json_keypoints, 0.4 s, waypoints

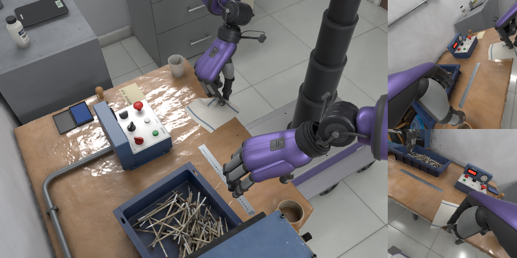R 498 -58 36, -10 22 -97, 99 4 -10, 0, tips 22 70 217, 30 90 220, 11 79 109, -18 75 98, -39 74 89. L 632 360 157, 0 0 -100, -82 57 0, 112, tips 26 -13 218, 37 -151 219, 7 -151 219, -22 -152 213, -48 -156 191. Camera 1043 774 1129, -27 -55 -79, -87 50 -5
{"right": {"points": [511.1, -84.5, 152.4, 488.5, -58.0, 37.1, 508.4, -57.2, 35.2], "thumb": [21.8, 70.1, 217.5], "index": [29.8, 90.4, 220.0], "middle": [11.2, 78.9, 109.2], "ring": [-17.9, 74.9, 97.9], "little": [-38.6, 73.7, 88.8]}, "left": {"points": [631.4, 360.0, 277.0, 577.4, 397.2, 156.9, 685.7, 322.2, 157.2], "thumb": [26.1, -13.2, 217.8], "index": [36.6, -150.9, 219.5], "middle": [7.2, -151.3, 219.2], "ring": [-21.6, -152.4, 212.7], "little": [-47.7, -155.9, 191.0]}}

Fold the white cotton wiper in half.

{"right": {"points": [556.4, -83.5, 148.3, 501.0, -58.2, 44.4, 519.4, -57.8, 36.6], "thumb": [30.9, 107.6, 202.5], "index": [36.1, 52.3, 202.5], "middle": [11.3, 78.3, 109.5], "ring": [-18.4, 75.1, 97.5], "little": [-37.7, 73.6, 88.8]}, "left": {"points": [631.5, 360.0, 276.8, 577.2, 397.3, 156.7, 685.7, 322.0, 156.9], "thumb": [26.3, -12.6, 217.8], "index": [36.6, -151.2, 219.5], "middle": [7.1, -151.2, 219.2], "ring": [-21.7, -152.6, 212.7], "little": [-47.9, -156.4, 190.9]}}
